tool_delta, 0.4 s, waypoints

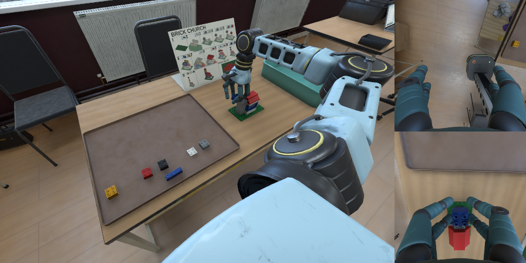R 157 432 551, -7 100 -5, -56 0 83, 22, tips 19 -19 131, 19 19 131, -19 21 131, -19 -21 132. L -483 242 -65, 0 100 0, 72 0 70, 112, tips 19 66 131, 19 -66 131, -19 -66 131, -19 66 131. Head -44 50. Camera 556, 0 77 64, 100 0 0

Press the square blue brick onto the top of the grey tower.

R458498505500499500501t500500500i500500500m500480493r500520493 L500500500500500500500
